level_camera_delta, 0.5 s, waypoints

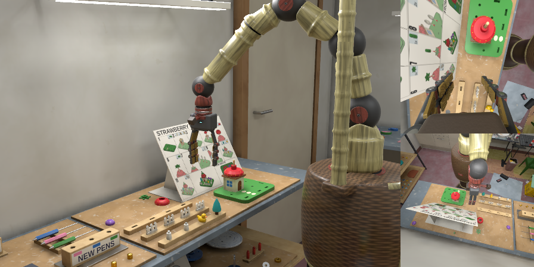R 10 467 1663, 1 100 1, 87 0 -49, 75. Base. Camera 645, 0 21 98, 100 1 0

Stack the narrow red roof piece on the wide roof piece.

R372557468499489501500 B500500500
